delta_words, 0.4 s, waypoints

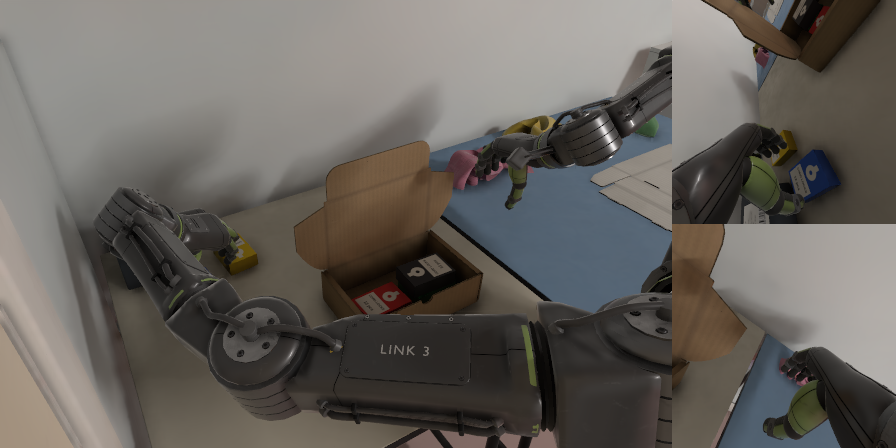R 273 501 796, -10 96 25, -39 -27 88, 70, tips 15 4 125, 21 89 125, 4 89 125, -12 90 122, -27 91 108. L -235 550 649, -27 91 32, -76 0 -64, 69, tips 15 -4 125, 21 -88 126, 4 -89 125, -12 -89 122, -27 -88 110. Base. Camera 616, -2 59 81, 100 3 0

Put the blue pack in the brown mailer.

R right 0 tipaway 0 open 1t500500500i500500500m500500500r500500500l500500500 L left 9 down 6 near 8 cw 5 open 1t500500500i500501500m500500500r500501500l499496499 B500500500
